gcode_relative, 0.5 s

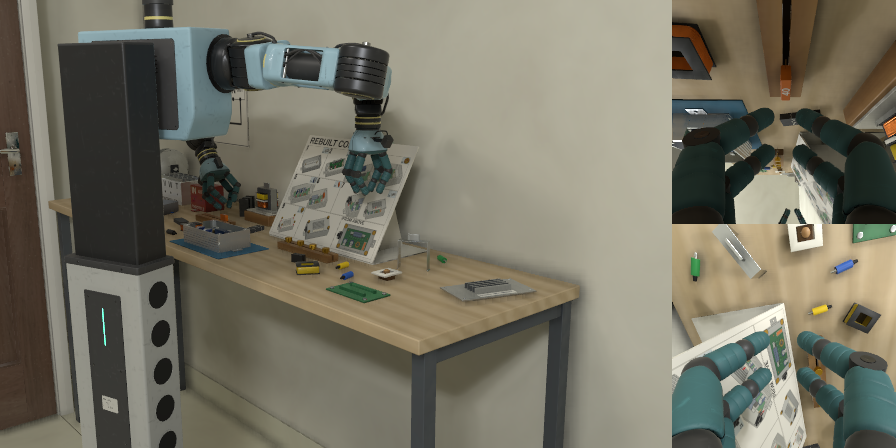R 303 -377 181, 0 0 -100, -87 49 0, 22, tips 19 -19 131, 19 19 131, -19 19 131, -19 -19 131. L 464 168 75, -21 -55 -81, 94 -35 0, 17, tips 18 17 130, 19 -16 130, -19 -16 130, -19 16 130. Base. Camera -1197 -1167 461, 84 49 -21, 50 -86 -1

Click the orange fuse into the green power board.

T1 G91 G1 X0.0 Y0.0 Z0.0 A0.0 B0.0 C0.0 S21.5
T2 G91 G1 X0.3 Y0.1 Z-18.9 A0.0 B0.0 C0.0 S19.6
T2 M100 (thumb) 0.0 2.7 0.9
T2 M100 (index) 0.0 -3.8 1.3
T2 M100 (middle) 0.0 -5.2 1.5
T2 M100 (ring) 0.0 3.7 1.3
